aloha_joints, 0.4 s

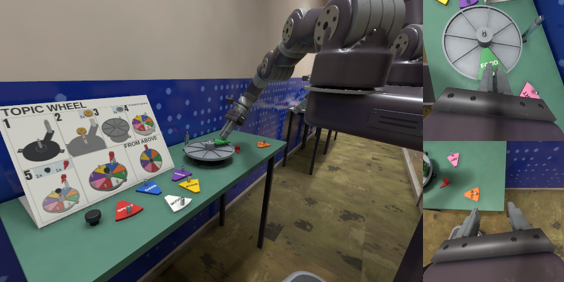R joints 33 24 48 87 89 33 35, 480 -315 186, 54 31 -78, 50 -87 0, 62. L joints -26 83 23 17 144 -76 126, 563 82 88, 6 62 -79, 99 -10 -1, 10. Torso joints 777. Base. Camera -139 621 361, 78 -53 -32, -55 -83 3
[-0.462, 1.455, 0.396, 0.296, 2.506, -1.327, 2.191, 0.11, 0.577, 0.426, 0.829, 1.522, 1.547, 0.584, 0.608, 0.66, 0.777, 0.000, 0.000, 0.000]

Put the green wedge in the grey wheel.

[-0.458, 1.448, 0.403, 0.299, 2.504, -1.323, 2.190, 0.00, 0.577, 0.426, 0.829, 1.522, 1.547, 0.584, 0.607, 0.66, 0.777, 0.000, 0.000, 0.000]
